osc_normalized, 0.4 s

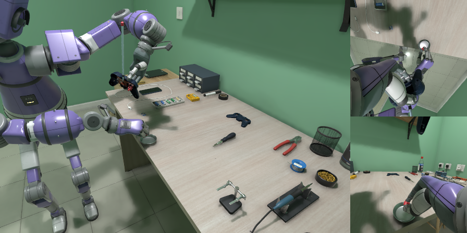R 391 402 51, -22 57 -79, 62 71 34, 0, tips 15 36 124, 16 57 125, 6 45 63, -10 43 56. L 373 363 279, 53 -77 -35, 53 -2 85, 37, tips 15 -18 124, 21 -64 125, 4 -76 125, -12 -76 121. Camera 1074 158 550, -75 43 -50, 49 87 1

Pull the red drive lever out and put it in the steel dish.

[-0.038, 0.080, -0.112, 0.005, 0.013, -0.001, 1.00, 0.000, 0.000, 0.000, 0.000, 0.000, 0.000, 0.000, 0.000, 0.000, 0.000, 0.000, 0.000, 0.000, 0.000, 0.000, 0.000, 0.000, 0.000, 0.54, 0.000, 0.000, 0.000, 0.000, 0.000, 0.000, 0.000, 0.000, 0.000, 0.000, 0.000, 0.000]
